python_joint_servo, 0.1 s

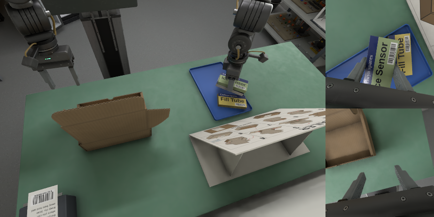R joints 117 16 -115 130 -66 -3 22, 443 -132 150, 23 -1 -97, -2 -100 0, 70. L joints 103 60 -119 101 -71 -11 0, 508 500 58, 15 18 -97, 77 -64 0, 58. Torso joints 742. Base. Camera 872 77 629, -47 16 -87, 25 97 4
right.servo_j([2.040, 0.274, -2.000, 2.272, -1.157, -0.052, 0.389])
right.gripper.move(0.070)
left.servo_j([1.794, 1.039, -2.076, 1.757, -1.246, -0.187, 0.001])
left.gripper.move(0.058)
torso.move(0.742)
base.move(0.000, 0.000, 0.000)

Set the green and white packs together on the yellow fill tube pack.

right.servo_j([2.039, 0.276, -2.000, 2.271, -1.157, -0.052, 0.386])
left.servo_j([1.764, 0.943, -2.057, 1.633, -1.268, -0.149, 0.115])
left.gripper.move(0.056)
